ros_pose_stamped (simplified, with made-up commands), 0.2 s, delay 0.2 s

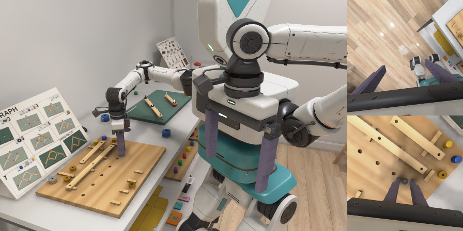R 337 -367 810, 0 0 -100, -46 -89 0, 32. L 349 268 1107, 0 0 -100, 0 -100 0, 128. Base. Camera 706 571 1442, -51 -74 -43, -82 57 -2
right_pose: {position: {x: 0.3370, y: -0.3672, z: 0.8101}, orientation: {x: 0.971, y: -0.239, z: -0.001, w: 0.000}}
right_gripper: {position: 0.0324}
left_pose: {position: {x: 0.3493, y: 0.2684, z: 1.1069}, orientation: {x: 1.000, y: -0.001, z: 0.001, w: 0.001}}
left_gripper: {position: 0.1280}
base: {forward: 0.0000, left: 0.0000, turn_left: 0.000}

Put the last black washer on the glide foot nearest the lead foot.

right_pose: {position: {x: 0.3371, y: -0.3673, z: 0.8103}, orientation: {x: 0.971, y: -0.239, z: 0.000, w: 0.000}}
right_gripper: {position: 0.0004}
left_pose: {position: {x: 0.3492, y: 0.2684, z: 1.1069}, orientation: {x: 1.000, y: -0.001, z: 0.001, w: 0.001}}
base: {forward: -0.0003, left: 0.0000, turn_left: 0.000}
